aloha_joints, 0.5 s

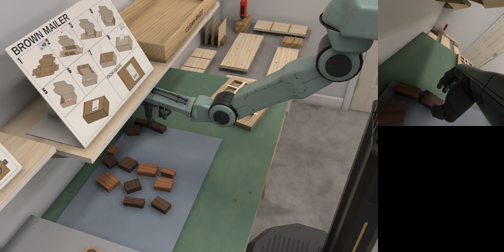R joints -2 46 54 -37 -107 97, 728 -105 66, 0 0 -100, -25 -97 0, 46, tips 20 24 148, 31 89 150, 8 88 150, -14 48 80. Torso joints 621. Base. Camera 122 996 1050, 30 -71 -64, -93 -36 -3
[-0.029, 0.796, 0.935, -0.650, -1.867, 1.697, 0.40, 0.020, 0.024, 0.148, 0.031, 0.089, 0.150, 0.008, 0.088, 0.150, -0.014, 0.048, 0.080, 0.621, 0.000, 0.000, 0.000]

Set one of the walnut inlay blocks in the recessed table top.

[-0.033, 0.807, 0.899, -0.643, -1.843, 1.705, 0.40, 0.020, 0.023, 0.149, 0.031, 0.088, 0.150, 0.008, 0.088, 0.149, -0.014, 0.048, 0.080, 0.621, 0.000, 0.000, 0.000]
